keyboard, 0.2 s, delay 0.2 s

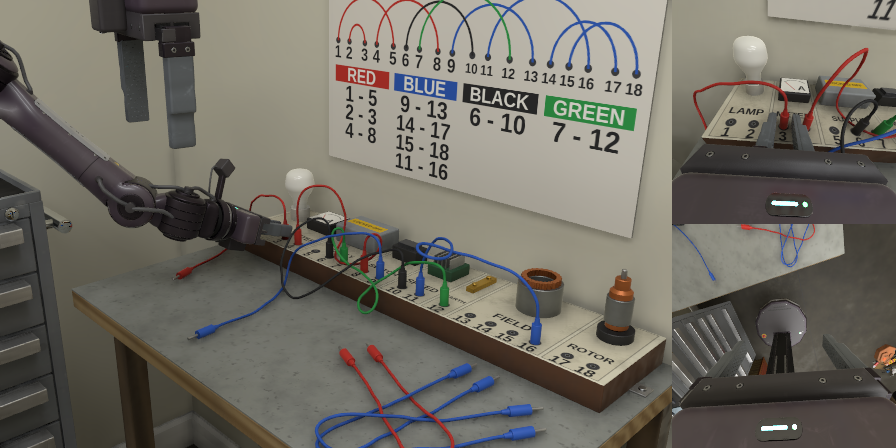R -156 133 635, 0 100 0, 52 0 -85, 110. L -99 450 1216, 68 34 64, 69 0 -73, 21. Base. Camera 512, 0 34 94, 100 0 0

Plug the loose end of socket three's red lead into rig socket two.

L> a17 r30 s13 k6 q1 j2 z3
